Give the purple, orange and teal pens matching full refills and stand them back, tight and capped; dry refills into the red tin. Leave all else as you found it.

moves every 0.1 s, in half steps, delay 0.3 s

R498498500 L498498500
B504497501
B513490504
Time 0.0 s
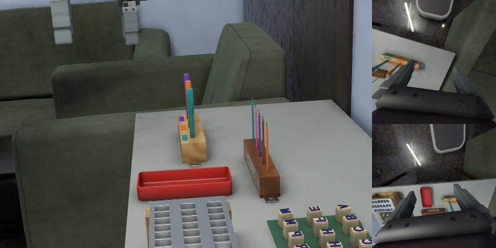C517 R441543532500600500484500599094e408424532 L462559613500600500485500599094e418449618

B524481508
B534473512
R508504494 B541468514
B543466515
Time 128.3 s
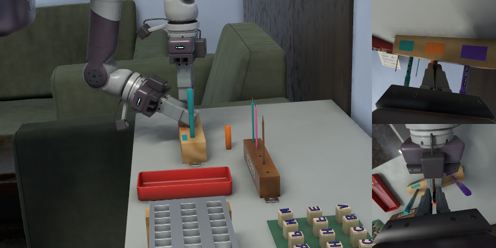C517 R492586575500600500515500599015e466467556 L498597574587542473529500596009e449504588

R518498493
R518498497
R510498507
R501498516
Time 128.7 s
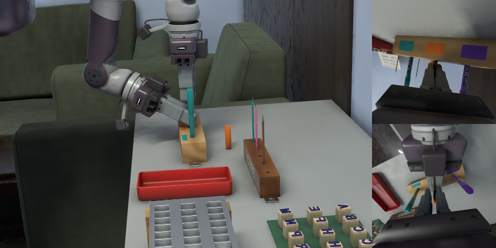C517 R495586574500600500515500599015e467467555 L498597574587542473530500596009e449504588

R491498514
R482500507
R478500507
R480498505
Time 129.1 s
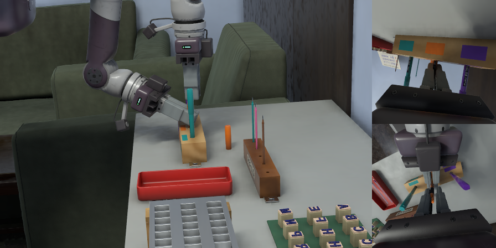C517 R495586576500600500515500599015e467468556 L498597574587542473529500596009e449504588

R488498493
R495498484
R507498484
R517498491
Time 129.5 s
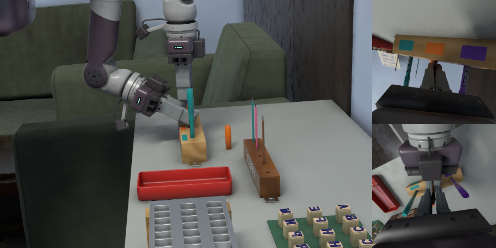C517 R492587576500600500515500599015e466467557 L498597574587542473529500596009e449505588

R518498495
R516498497
R510500505
R501500516
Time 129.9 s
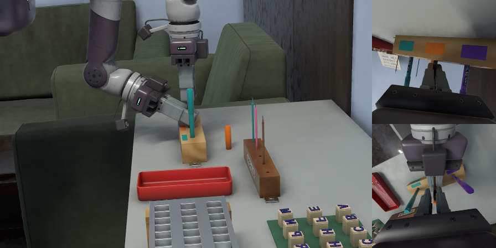C517 R495587574500600500515500599015e467467555 L498597574587543473530500596009e449504588

R489498515
R480498507
R478498507
R480498505
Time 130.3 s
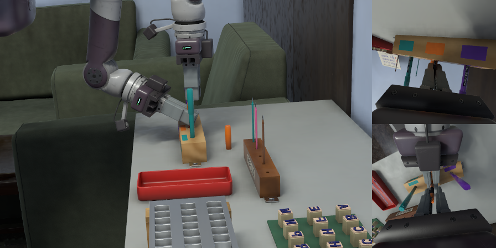C517 R495587576500600500515500599015e467468556 L498597574587542473529501596009e449504588

R488498493
R495498484
R507498486
R517498491
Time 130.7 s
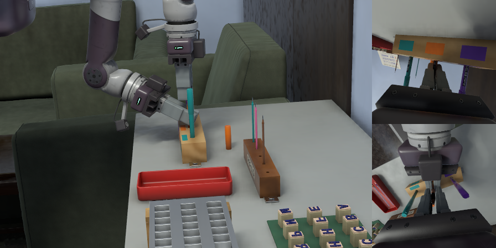C517 R492587576500600500515500599015e466467557 L498597574587542473529500596009e449505588

R518498493
R516498497
R508500506
R501500516
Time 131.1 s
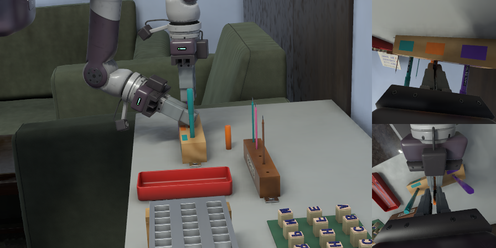C517 R495587574500600500515500599015e467468555 L498597574587543473530499596009e449504588

R491498514
R482498507
R478498507
R478498505
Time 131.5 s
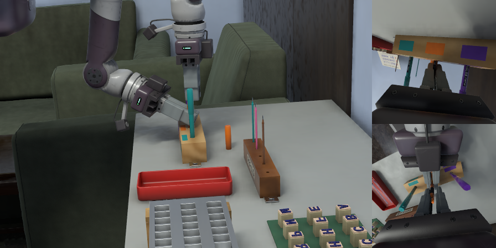C517 R496587576500600500515500599015e468469556 L498597574587542473529500596009e449504588

R486498493
R495498484
R507498486
R514498493
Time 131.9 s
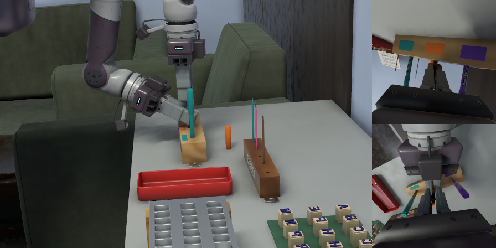C517 R492587576500600500515500599015e466467557 L498597574587542473529500596009e449505588

R518500493
R516500495
R502498502
R488498507
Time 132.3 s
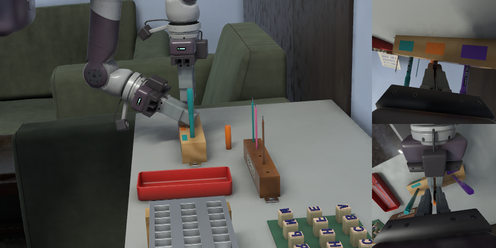C517 R495587574500600500515500599015e467468555 L498597574586543473530500596009e449504588

R488498507
R494498504
hold
R498498500500500500485
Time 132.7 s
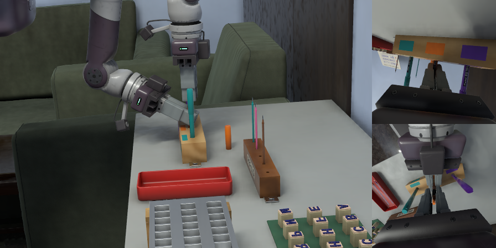C517 R494587575500600500515500599015e467468556 L498597574587542473529500596009e449504588

hold
hold
hold
R498498500500504500500
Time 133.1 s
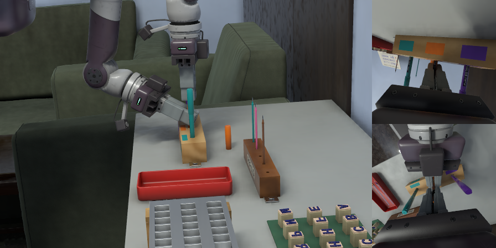C517 R494587575500600500515500599008e467468556 L498597574587542473529500596009e449504588

R498498500500516500500
R498498500500532500500
R498498500500548500500
R498498500500558500500
R498498500500558500500
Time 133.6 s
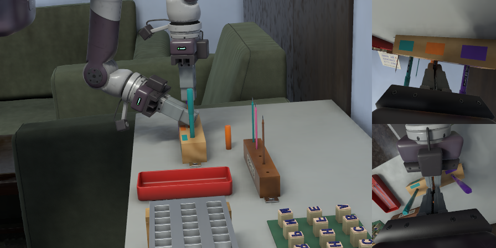C517 R494587575500600500523500597008e467468556 L498597574587542473530500595009e450504588

R498498500500554498500
R500498500500544498500
R498498500500530500500
R498498500500516500500
